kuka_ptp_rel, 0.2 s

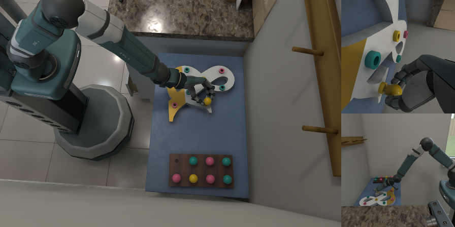R joints -1 40 107 -30 -67, 724 -8 55, 61 -54 -58, 66 75 0, 24, tips 16 27 125, 24 65 126, 6 67 125. Torso joints 550. Base. Camera 633 -366 895, -5 31 -95, 99 16 0

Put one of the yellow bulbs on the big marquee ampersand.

PTP_REL {A1 0.08, A2 0.15, A3 0.00, A4 -0.13, A5 -0.03}
GRIP(9.5)
SET_thumb({thumb_x 0.5, thumb_y -2.2, thumb_z 0.6})
SET_index({index_x 0.3, index_y 2.2, index_z -0.1})
SET_middle({middle_x 0.0, middle_y 2.3, middle_z 0.5})
